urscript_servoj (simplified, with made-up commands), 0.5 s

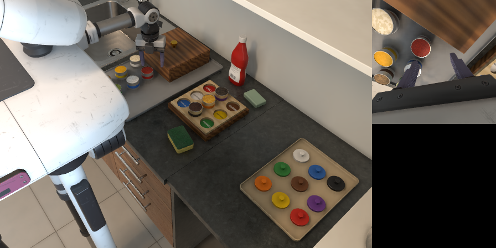R joints -89 96 89 94 83 91 129, 644 354 100, 0 -1 -100, 71 -71 0, 68. Torso joints 636. Base. Camera 52 -574 951, 43 51 -75, 77 -63 1
servoj([-1.5471, 1.6790, 1.5525, 1.6459, 1.4542, 1.5843, 2.2575])
rq_move(97)
set_torso([0.636])
set_base([0.000, 0.000, 0.0000])

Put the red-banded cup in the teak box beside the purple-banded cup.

servoj([-1.5666, 1.6389, 1.5976, 1.5790, 1.5009, 1.5472, 2.3468])
